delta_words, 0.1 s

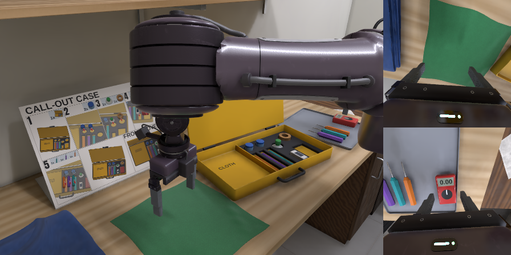R 685 515 1240, 0 100 0, 63 0 78, 65. L -38 459 574, 0 100 0, 59 0 80, 110. Base. Camera 1365, 0 44 90, 100 0 0

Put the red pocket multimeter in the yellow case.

R down 11 near 1 tipaway 0 L right 0 tipaway 0 B500500500
